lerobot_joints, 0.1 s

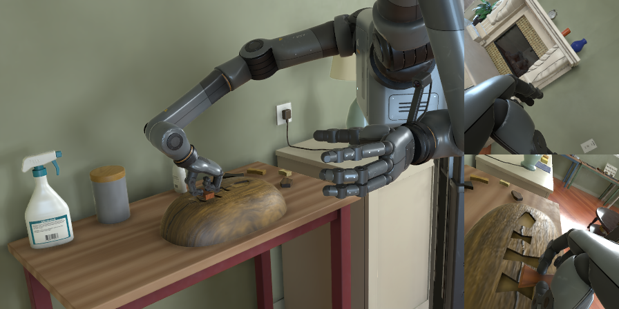R joints 79 23 -100 48 -81 100 13, 532 -122 112, 11 -16 -98, -87 -49 -2, 2, tips 16 32 108, 25 56 109, 6 45 64, -14 43 57. L joints 165 72 86 142 -56 -101 -75, 236 510 421, 100 5 3, 5 -100 7, 96, tips 17 13 122, 29 -106 123, 6 -107 125, -18 -107 121. Torso joints 712. Base. Camera 272 1251 649, 12 -95 -29, -99 -11 -7
{"right_j1.pos": 78.7, "right_j2.pos": 23.4, "right_j3.pos": -100.0, "right_j4.pos": 48.4, "right_j5.pos": -80.9, "right_j6.pos": 100.2, "right_j7.pos": 13.0, "right_grip.pos": 2, "right_thumb_x.pos": 16.5, "right_thumb_y.pos": 31.7, "right_thumb_z.pos": 107.7, "right_index_x.pos": 24.7, "right_index_y.pos": 55.8, "right_index_z.pos": 109.3, "right_middle_x.pos": 5.6, "right_middle_y.pos": 44.8, "right_middle_z.pos": 63.7, "right_ring_x.pos": -13.5, "right_ring_y.pos": 42.6, "right_ring_z.pos": 56.8, "left_j1.pos": 165.1, "left_j2.pos": 71.6, "left_j3.pos": 86.5, "left_j4.pos": 141.9, "left_j5.pos": -56.2, "left_j6.pos": -101.4, "left_j7.pos": -74.9, "left_grip.pos": 100, "left_thumb_x.pos": 16.8, "left_thumb_y.pos": 12.7, "left_thumb_z.pos": 121.9, "left_index_x.pos": 29.1, "left_index_y.pos": -106.0, "left_index_z.pos": 123.5, "left_middle_x.pos": 5.6, "left_middle_y.pos": -106.9, "left_middle_z.pos": 124.6, "left_ring_x.pos": -18.0, "left_ring_y.pos": -107.0, "left_ring_z.pos": 121.0, "t1.pos": 712.0, "forward.pos": 0.0, "left.pos": 0.0, "turn_left.pos": 0.0}

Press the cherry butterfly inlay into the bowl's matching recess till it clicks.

{"right_j1.pos": 78.7, "right_j2.pos": 23.6, "right_j3.pos": -100.0, "right_j4.pos": 48.6, "right_j5.pos": -81.0, "right_j6.pos": 100.1, "right_j7.pos": 13.1, "right_grip.pos": 1, "right_thumb_x.pos": 19.5, "right_thumb_y.pos": 39.7, "right_thumb_z.pos": 104.7, "right_index_x.pos": 23.7, "right_index_y.pos": 49.1, "right_index_z.pos": 105.6, "right_middle_x.pos": 5.6, "right_middle_y.pos": 44.8, "right_middle_z.pos": 64.3, "right_ring_x.pos": -13.4, "right_ring_y.pos": 42.6, "right_ring_z.pos": 56.7, "left_j1.pos": 165.1, "left_j2.pos": 71.6, "left_j3.pos": 86.5, "left_j4.pos": 141.9, "left_j5.pos": -56.2, "left_j6.pos": -101.4, "left_j7.pos": -74.9, "left_grip.pos": 100, "left_thumb_x.pos": 16.8, "left_thumb_y.pos": 12.7, "left_thumb_z.pos": 122.0, "left_index_x.pos": 29.1, "left_index_y.pos": -105.9, "left_index_z.pos": 123.5, "left_middle_x.pos": 5.6, "left_middle_y.pos": -106.9, "left_middle_z.pos": 124.6, "left_ring_x.pos": -18.0, "left_ring_y.pos": -107.0, "left_ring_z.pos": 121.0, "t1.pos": 711.9, "forward.pos": 0.0, "left.pos": 0.0, "turn_left.pos": 0.0}
